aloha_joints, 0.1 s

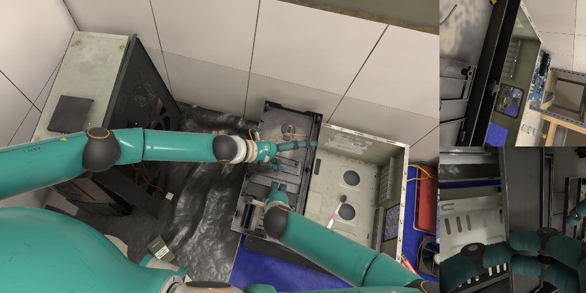R joints 57 89 -58 127 16 -49 88, 483 -320 251, 46 3 -89, 89 0 46, 0, tips 0 -9 130, 12 5 130, -12 5 130. L joints 105 -2 -76 37 -132 7 12, 614 -344 294, 37 -80 -46, 21 -42 89, 126, tips 0 75 145, 12 -76 146, -12 -75 146. Torso joints 17. Camera 205 -245 1163, 39 12 -91, 29 -96 0
[1.839, -0.027, -1.334, 0.646, -2.305, 0.123, 0.206, 1.00, 0.000, 0.075, 0.145, 0.012, -0.076, 0.146, -0.012, -0.075, 0.146, 0.998, 1.552, -1.018, 2.215, 0.277, -0.862, 1.528, 0.00, 0.000, -0.009, 0.130, 0.012, 0.005, 0.130, -0.012, 0.005, 0.130, 0.017]

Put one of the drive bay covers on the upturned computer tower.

[1.840, -0.030, -1.347, 0.634, -2.295, 0.113, 0.205, 1.00, 0.000, 0.075, 0.145, 0.012, -0.075, 0.146, -0.012, -0.081, 0.143, 0.865, 1.515, -0.851, 2.208, 0.308, -0.880, 1.443, 0.00, 0.000, -0.002, 0.125, 0.012, -0.001, 0.127, -0.012, 0.000, 0.127, 0.018]
